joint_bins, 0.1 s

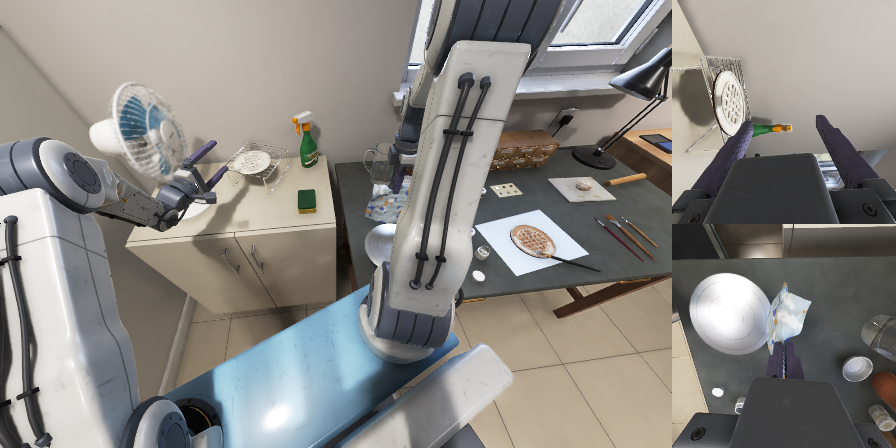R joints 39 22 112 0 45 -101, 584 -433 962, 0 -1 -100, 88 -47 1, 2. L joints -2 56 94 132 69 -68, 917 -2 1009, 70 -71 0, 0 0 100, 80. Torso joints 693. Camera 226 -36 1428, 55 -30 -78, -48 -88 0

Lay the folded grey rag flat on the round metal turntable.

130 123 142 128 120 126 0 128 128 128 128 128 128 255 128
